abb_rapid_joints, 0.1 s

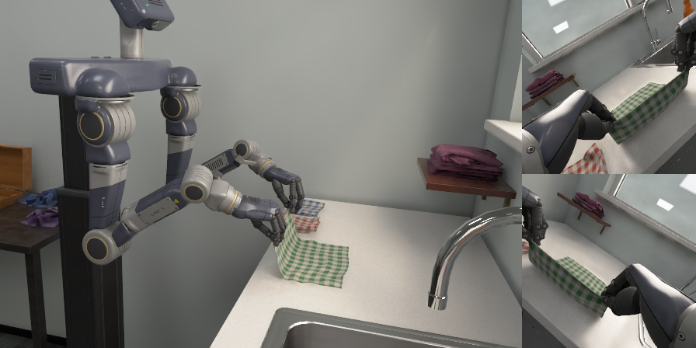R joints 5 2 -3 122 24 -66 -12, 478 -127 1009, 34 26 -90, 89 22 40, 0, tips 15 44 123, 22 51 126, 4 49 126, -13 47 122, -27 49 109. L joints -7 2 2 121 17 -64 -6, 479 93 1009, 35 -26 -90, -89 22 -41, 0, tips 12 -45 124, 21 -50 126, 5 -53 128, -13 -47 122, -28 -49 109. Torso joints 647. Base. Camera 688 -1157 1442, -23 94 -25, 97 25 5
T_ROB_R: MoveAbsJ [5.5,1.9,-3.3,121.6,23.8,-66.3,-12.2], vmax, fine, tool0;
T_ROB_R: g_MoveTo 0.0;
T_ROB_R: Set_thumb [14.5,44.2,123.2];
T_ROB_R: Set_index [22.0,50.8,125.8];
T_ROB_R: Set_middle [3.7,49.1,126.5];
T_ROB_R: Set_ring [-12.7,47.2,121.8];
T_ROB_R: Set_little [-27.2,49.2,109.1];
T_ROB_L: MoveAbsJ [-7.5,2.0,1.6,121.1,16.7,-63.5,-5.7], vmax, fine, tool0;
T_ROB_L: g_MoveTo 0.0;
T_ROB_L: Set_thumb [11.8,-45.4,123.5];
T_ROB_L: Set_index [21.2,-50.1,125.5];
T_ROB_L: Set_middle [5.1,-52.8,127.8];
T_ROB_L: Set_ring [-12.7,-47.0,121.8];
T_ROB_L: Set_little [-27.9,-49.2,109.2];
Set_torso [646.5];
Set_base [0.0,0.0,0.0];

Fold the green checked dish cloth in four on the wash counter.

T_ROB_R: MoveAbsJ [5.2,12.1,-3.3,116.6,22.5,-76.9,-6.7], vmax, fine, tool0;
T_ROB_R: g_MoveTo 0.3;
T_ROB_R: Set_thumb [20.3,78.6,102.5];
T_ROB_R: Set_index [18.1,26.4,113.6];
T_ROB_R: Set_middle [5.2,35.9,118.6];
T_ROB_R: Set_ring [-12.6,47.9,121.7];
T_ROB_R: Set_little [-27.5,49.5,109.1];
T_ROB_L: MoveAbsJ [-6.9,12.2,2.0,116.2,16.5,-75.1,-2.6], vmax, fine, tool0;
T_ROB_L: Set_thumb [19.9,-82.0,101.6];
T_ROB_L: Set_index [18.6,-26.3,112.9];
T_ROB_L: Set_middle [4.8,-36.7,119.0];
T_ROB_L: Set_ring [-12.7,-47.7,121.8];
T_ROB_L: Set_little [-27.7,-49.5,109.1];
Set_base [0.1,0.0,0.0];
